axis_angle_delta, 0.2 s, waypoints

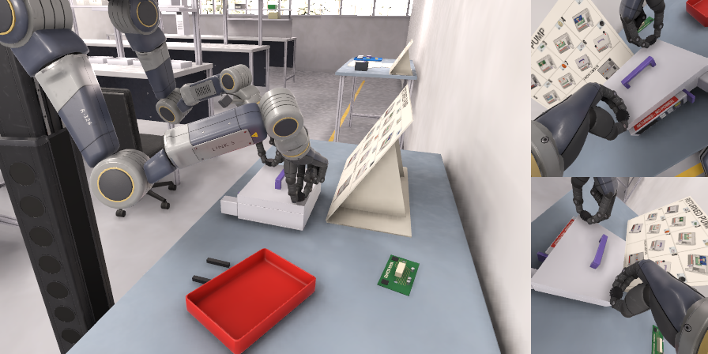R 529 -89 86, 1 -1 -100, 47 88 0, 18, tips 16 30 124, 24 62 125, 6 62 125, -10 41 57, -21 41 52. L 453 110 85, -1 -1 -100, -93 38 0, 18, tips 14 -30 124, 24 -63 125, 7 -63 125, -10 -41 57, -22 -41 52. Base. Camera 501 -794 447, -6 91 -42, 100 7 1

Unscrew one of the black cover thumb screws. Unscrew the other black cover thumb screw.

right position: 0.1 -0.1 -0.1; rotation: 0.00 0.02 1.00 27.9; gripper: 0.3; thumb: 0.1 2.6 -1.0; index: -0.2 -1.2 -0.4; middle: -0.1 -1.1 -0.5; ring: 0.0 0.1 -0.1; little: 0.0 0.0 0.0
left position: 0.0 -0.1 -0.1; rotation: 0.02 0.00 1.00 27.8; gripper: 0.3; thumb: 0.5 -2.6 -1.0; index: -0.3 1.4 -0.4; middle: -0.1 1.2 -0.5; ring: 0.0 0.0 0.0; little: 0.0 0.0 -0.1
base: 0.0 0.0 0.0
